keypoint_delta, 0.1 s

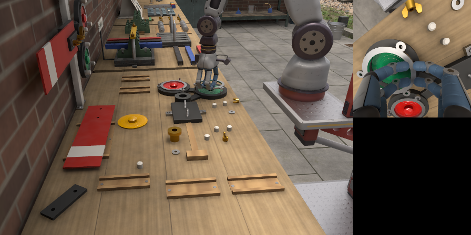R 118 482 1165, 1 100 -1, -43 0 -91, 6, tips 19 -12 131, 18 10 131, -18 11 131, -18 -11 131. Base. Camera 522, 0 47 88, 100 1 0

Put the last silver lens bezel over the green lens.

R500502503498500496503501507t500506496i500490495m500490495r500511493 B500500500
